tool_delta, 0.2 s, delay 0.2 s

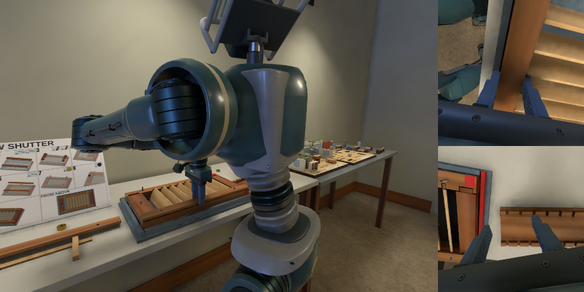R 74 226 1014, 0 100 1, 52 0 85, 63. L -73 321 678, 0 100 0, -58 0 81, 35. Base. Camera 388, 0 19 98, 100 0 0

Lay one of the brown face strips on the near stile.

R500500500 L500500504500500500515 B500500500
